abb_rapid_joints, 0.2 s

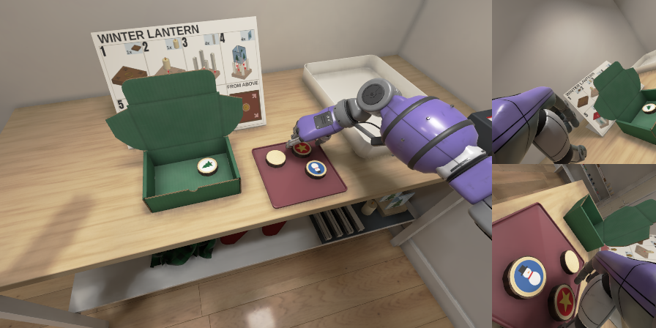R joints 62 47 -30 78 87 -64 -90, 576 -284 34, 40 -4 -91, 9 100 0, 47, tips 15 4 124, 15 89 125, 6 43 74, -10 40 66. L joints -8 56 50 135 84 -46 -9, 420 314 249, 45 -21 -87, -78 37 -50, 30, tips 15 -24 124, 21 -70 125, 4 -69 125, -12 -70 122. Torso joints 394. Base. Head -14 51. Camera 172 -18 507, 61 -15 -78, -24 -97 0
T_ROB_R: MoveAbsJ [62.0,47.5,-30.1,78.4,87.3,-63.7,-89.8], vmax, fine, tool0;
T_ROB_R: g_MoveTo 47.1;
T_ROB_R: Set_thumb [14.8,4.2,124.3];
T_ROB_R: Set_index [15.2,89.3,125.5];
T_ROB_R: Set_middle [6.2,43.3,74.2];
T_ROB_R: Set_ring [-9.8,40.4,66.0];
T_ROB_L: MoveAbsJ [-8.4,55.9,49.7,135.2,83.8,-46.5,-8.9], vmax, fine, tool0;
T_ROB_L: g_MoveTo 29.8;
T_ROB_L: Set_thumb [15.2,-24.5,124.3];
T_ROB_L: Set_index [21.0,-69.6,125.4];
T_ROB_L: Set_middle [4.0,-68.9,125.4];
T_ROB_L: Set_ring [-12.5,-69.9,121.6];
Set_torso [393.8];
Set_base [0.0,0.0,0.0];
Set_head [-13.9,50.9];

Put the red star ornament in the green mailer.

T_ROB_R: MoveAbsJ [61.2,46.4,-30.3,76.3,87.1,-62.6,-92.1], vmax, fine, tool0;
T_ROB_R: g_MoveTo 46.9;
T_ROB_R: Set_thumb [14.9,4.3,124.4];
T_ROB_R: Set_index [15.2,89.5,125.5];
T_ROB_R: Set_middle [6.2,43.3,73.8];
T_ROB_R: Set_ring [-9.8,40.4,66.1];
Set_base [0.1,-0.1,0.0];
Set_head [-13.9,50.8];
